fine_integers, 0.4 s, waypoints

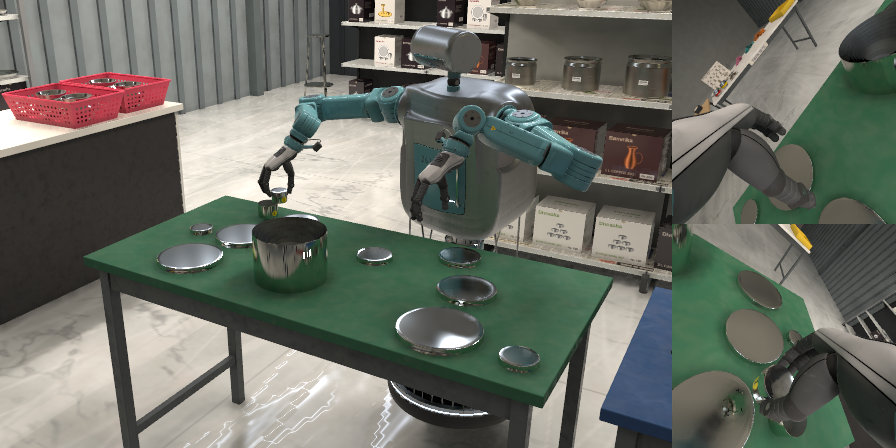R 490 -343 109, -1 1 -100, 94 -34 -1, 47, tips 15 13 124, 21 75 125, 3 74 125. L 534 300 230, 0 0 -100, -100 0 0, 87, tips 15 4 125, 21 -98 126, 4 -98 125. Base. Camera 1753 1317 803, -63 -69 -36, -74 67 -1
49047,-34289,10898,-25598,-18043,-3,4702,1541,1273,12437,2090,7531,12515,347,7419,12542,53369,29969,22963,-22157,22216,35,8682,1513,397,12461,2121,-9804,12569,412,-9767,12539,0,0,0

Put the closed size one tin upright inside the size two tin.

47827,-40837,11467,-28869,-12255,-5,3252,1614,2441,12322,2129,6762,12406,374,6980,12447,53388,29984,22974,-22157,22215,38,8709,1514,400,12459,2119,-9786,12595,413,-9748,12539,-18,5,0
